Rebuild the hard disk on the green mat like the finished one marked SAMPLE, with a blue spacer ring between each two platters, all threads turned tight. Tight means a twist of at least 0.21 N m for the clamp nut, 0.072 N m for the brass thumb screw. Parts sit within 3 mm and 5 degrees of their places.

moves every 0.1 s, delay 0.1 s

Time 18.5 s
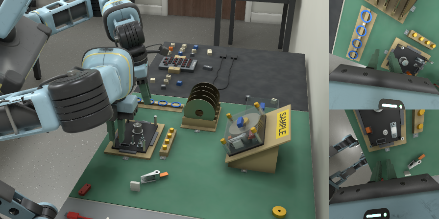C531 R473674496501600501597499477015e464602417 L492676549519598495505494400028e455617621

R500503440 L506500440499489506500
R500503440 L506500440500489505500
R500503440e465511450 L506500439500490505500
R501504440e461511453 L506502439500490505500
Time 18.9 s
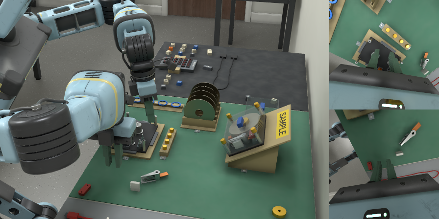C531 R473676469501600501597499477015e451606393 L495676522510599497522495403028e468617594

R501504442e459513458 L507503441500491505500
R500504447e460515464 L507504440500492504500
R500503455e466514473 L506507443500493503500
R500502468 L506510451500494502500
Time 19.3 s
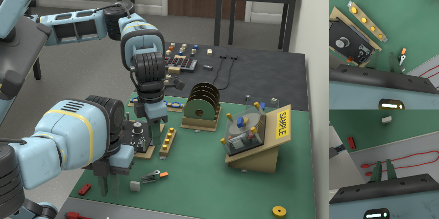C531 R474677445501600501597499477015e434613376 L497678496502600499535498406028e471619566

R500501481 L505513463500496501500
R501500492 L503515479500498501500
L503513492499499500500
L502508499
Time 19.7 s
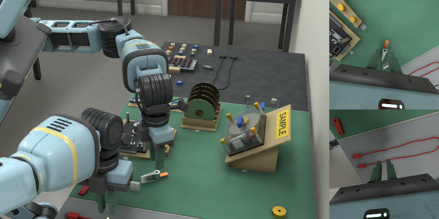C531 R474678437501600501597499477015e430614374 L499684482499600499541500409028e470624554

hold
L500500500
hold
L500502500
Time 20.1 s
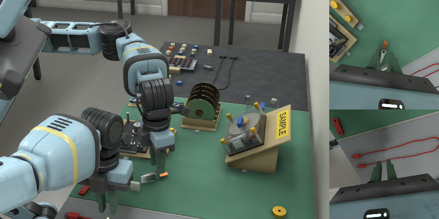C531 R474677437501600500597499477015e430614374 L499685482499600499541499409028e470624554

L500508500500501500500
L499514500500502500500
L499515500
L500512500
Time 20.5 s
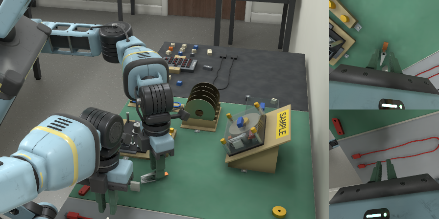C531 R474678438501600500597499477015e430614374 L499690482499600498539499408028e470627554

hold
L500502500
L500500500500500500472
hold
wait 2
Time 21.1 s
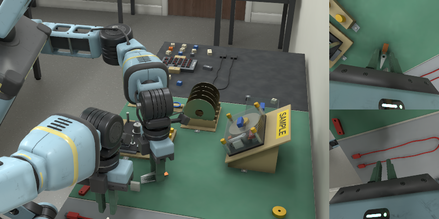C531 R474677438501600500597499477015e430614374 L499691482499600499539499408028e470628554

hold
hold
hold
hold
hold
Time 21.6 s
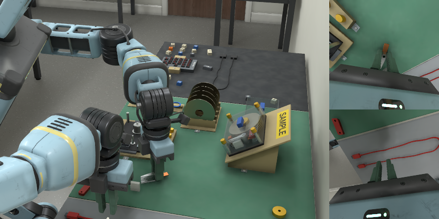C531 R474677438501600500597499477015e430614374 L499691482499600499539499408015e470628554

hold
L499491501500501500500
R500500501 L497480505500504500500
R503500509 L492471517500510500500
R507499520500500500521 L486468530500515500500
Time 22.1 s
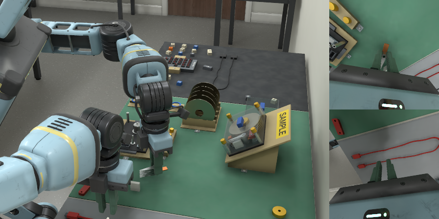C531 R475678439501600500597499477015e432614375 L497684485500600498532499405015e471623558

R513496533 L481471540501520501500
R517495544e538484531 L478477545501524501500e501483549
R518497549500501500500e541484539 L476485548500525501500
R518499549e538488541 L476492547500523501500
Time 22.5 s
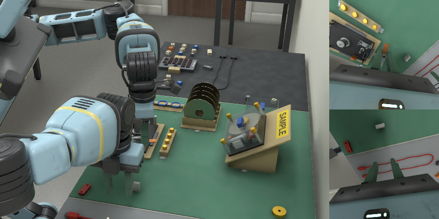C531 R481676457501600500597499477036e447608388 L488673503501600498499498400015e471616580

R516506542 L480503540501518501500
R512513532 L486511530501512501500
R507517516 L492516516501507501500
R503516506 L497516506
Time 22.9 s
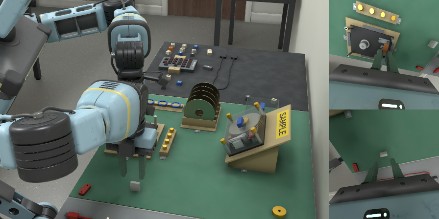C531 R486681471501600500597499476036e458608401 L481676517500600499479499402015e469618593

R500510500 L499510500500501500500
hold
R500500500
L500500501
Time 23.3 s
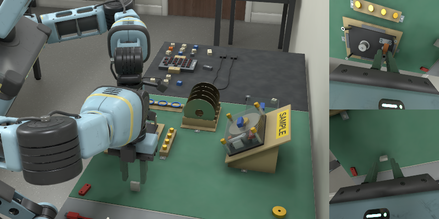C531 R486683471501600500597499476036e459610401 L481679517500600499478499402015e469620594

hold
L500501500
L500502500500499500500
L500504500
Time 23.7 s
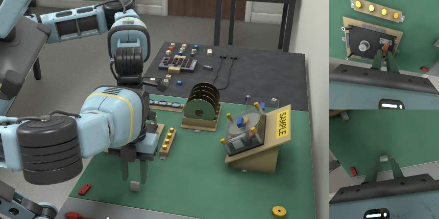C531 R486683471501600500597499476036e459610401 L481679517500600498479499402015e469620594

L500505500
L500505500
L500505500
L500504500
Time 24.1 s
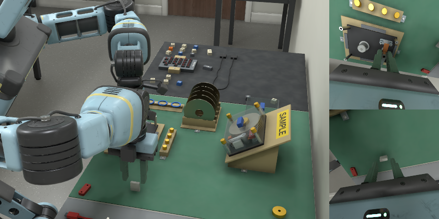C531 R486683471501600500597499476036e459610401 L481682517500600499479499402015e469621594

L500504500
L500505500
L500505500
L500505500
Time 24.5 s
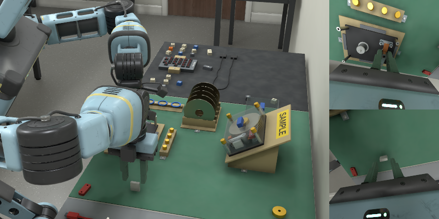C531 R486683471501600500597499476036e459610401 L481684517500600499479499402015e469622594

L500505500
L500505500
L500505500
L500505500
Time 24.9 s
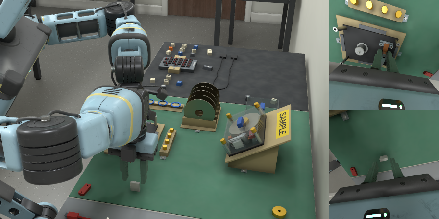C531 R486683471501600500597499476036e459610401 L481686517500600498479499402015e469624594

L500504500
L500503500
hold
L500500500
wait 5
R500506500500499500500 L500500500500500500510
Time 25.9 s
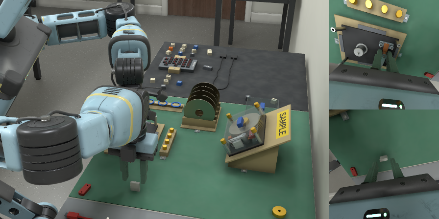C531 R486683471501600500597499476036e459610401 L481687517500600498479499402015e469624594

R500512501500498500500 L500500500500500500507
R500513501
R500511500500499500464 L500499500
R500506500 L500491500
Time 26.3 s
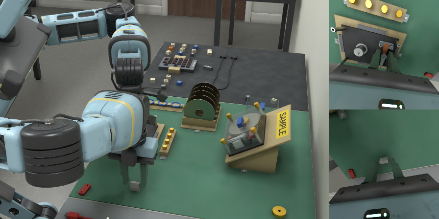C531 R486688471501600500598499478035e460612402 L481687517500600498479499402022e469624594

L500482502
L500478511
L500479524
L500484540
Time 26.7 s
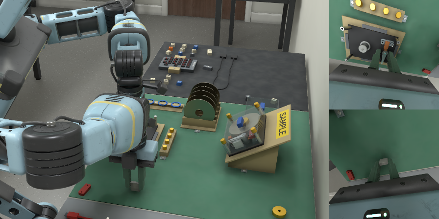C531 R486689471501600500598499479023e460613402 L481679520500600498479499402022e467620599

L499490553
L500495559
L500499560e470500549
L499501559
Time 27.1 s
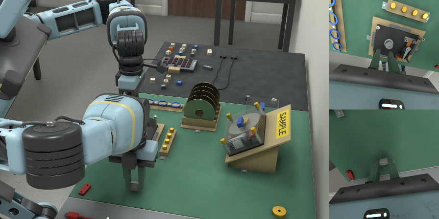C531 R486689471501600500598499479023e460613402 L481675544501600498479499402022e456620621

L499501559
L500503560
L500504560
L500504560
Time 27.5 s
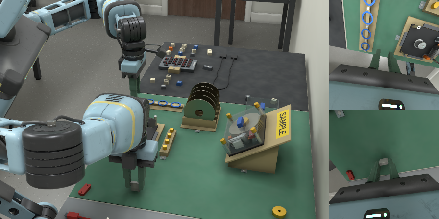C531 R486689471501600500598499479023e460612402 L481676571501600499479499402022e438623639

L500504558e461503526
L499504555
L499503549
L500503537
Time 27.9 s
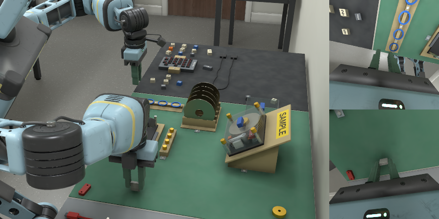C531 R486689471501600500598499479023e460613402 L480678596501600499479500402022e421625649

L500502524
L500500511
L500500503
L501500500
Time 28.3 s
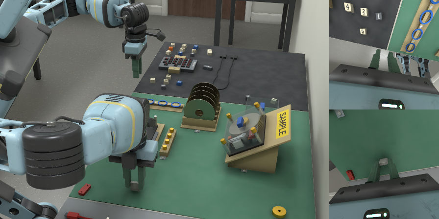C531 R486689471501600500598499479023e460613402 L480678605501600500479500402022e417626651

hold
hold
hold
R500495500 L500491500
R500490500 L500482500500500501500
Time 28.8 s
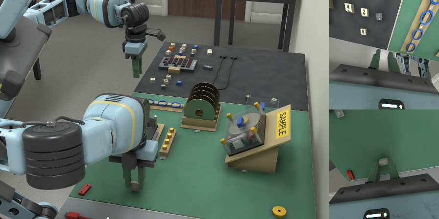C531 R486688471501600500598499479023e460612402 L480678605501600500479500402022e417626651

R500488500 L500474500
R500490500 L500471500
R500495500 L500475500
L500483500
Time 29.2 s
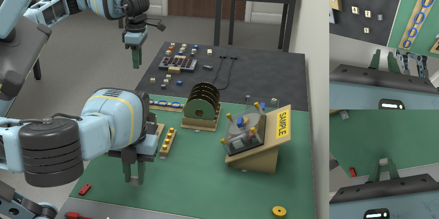C531 R486684472501600500598499479023e459611401 L480667605501600500479500402022e419623650

R500500500 L500492500
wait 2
L500500500
hold
B500503498
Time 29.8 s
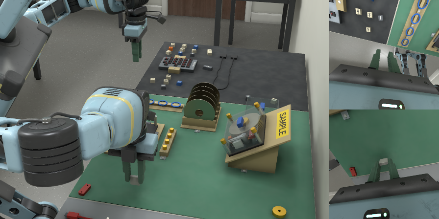C531 R486684472501600500598499479023e459611401 L480663605500600500479500402022e419623650

B501507496
B501512493
B501517490
B502521487
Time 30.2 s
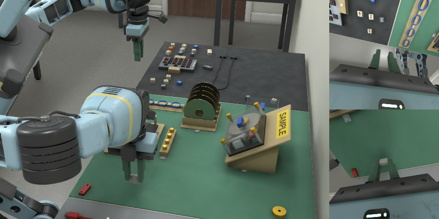C531 R486684474501600500597499477023e457611404 L483663607500600500477500403022e422623654

B503525485
B503528482
B503531481
B503534479
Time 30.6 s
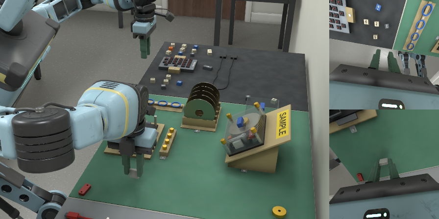C531 R485684480501600500596499472023e452611412 L489663614500600500472500404022e431623663

B503535479
L500500500 B504536478
B504536478
B504536478
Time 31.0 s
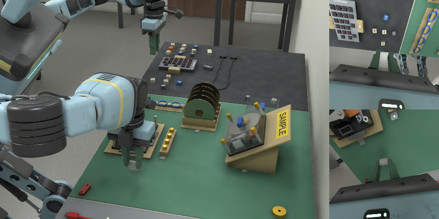C531 R484684488501600500594499465023e447611423 L497663621500600500465500406022e443623674

B504535478
B503533479
B503530482
B503527484
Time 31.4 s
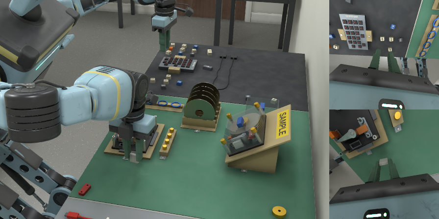C531 R484684496501600500591499459023e443611433 L505663628500600500460500409022e454623684

B502523485
B502520487
B501515491
B501510494
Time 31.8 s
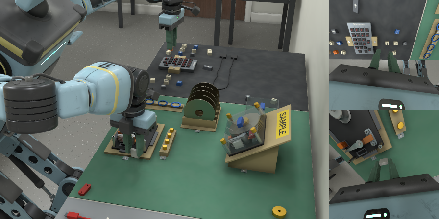C531 R484684501501600500590499456023e441611439 L511664632500600500456500410022e462623690

B500505497
hold
hold
hold
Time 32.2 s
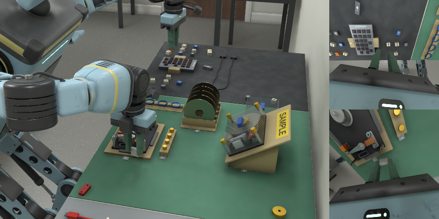C531 R484684501501600500590499455023e440611440 L511663632500600500456500410022e463623690

hold
hold
R494497509500496500500
R488493519500491500500
R484489527500487500500
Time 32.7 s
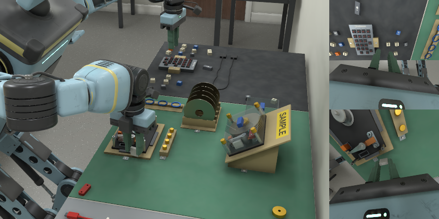C531 R482683504501600500591499459023e442610441 L511663632500600500456500410022e463623690

R482489528500485500500
R487499520500488500500
R494509509
R498509503500498501500
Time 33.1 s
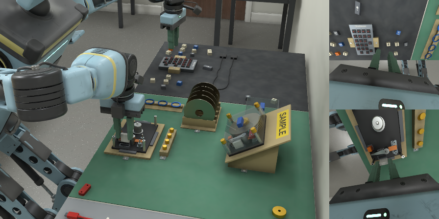C531 R476681514501600500597499477023e445609445 L511663632500600500456500410022e463623691

hold
R500500500500500500500
hold
hold
R500501499
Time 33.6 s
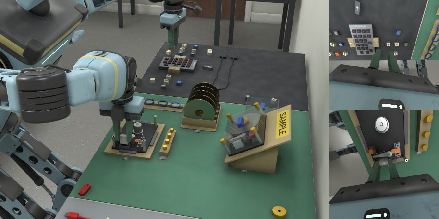C531 R476682514501600500597499477023e445609445 L511663632500600500456500410022e463623690

R500502499
R500503499
R500504500
R501504500
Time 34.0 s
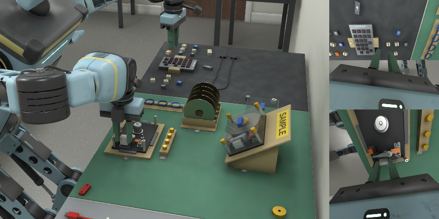C531 R476684514501600500597499477023e446610445 L511663632500600500456500410022e463623690

R501504500
R500504500
R500503500
R500502500
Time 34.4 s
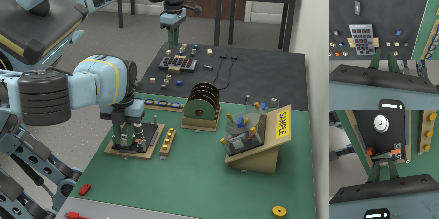C531 R476685514501600500597499477023e446611445 L511663632500600500456500410022e463623690

hold
hold
R500500500
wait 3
R500500500500500500510
R500500500500500500505
hold
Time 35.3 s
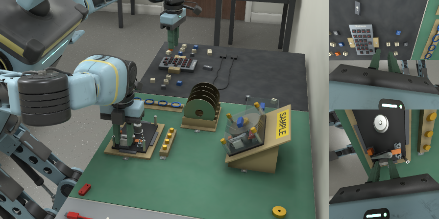C531 R476685514501600500597499477028e446611445 L511663632500600500456500410022e463623690

hold
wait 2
R500492500
R499484499501499500500
R495478491501492500500
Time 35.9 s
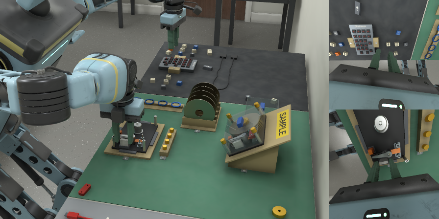C531 R476682514501600501598499478028e445610444 L511663632500600500456500410022e463623690

R490477481500483500522
R483482468500472500500
R477489458500462500500e457502467
R475496454499457500500
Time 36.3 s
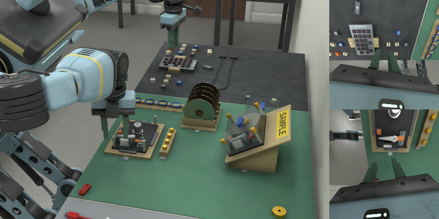C531 R469674500501600501598499518050e431609433 L511664632500600500456500410022e463623691

R475502456499455500500
R476508457500456500500
R477512457500458501500
R479518462499463501500e456519484
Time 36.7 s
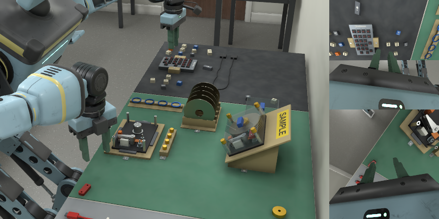C531 R459677481501600501566499575050e409617421 L511663632500600500456500410022e463623691

R483523469499470500500e464517490
R489522481499481500500e478512495
R496518492499491500500
R500510498
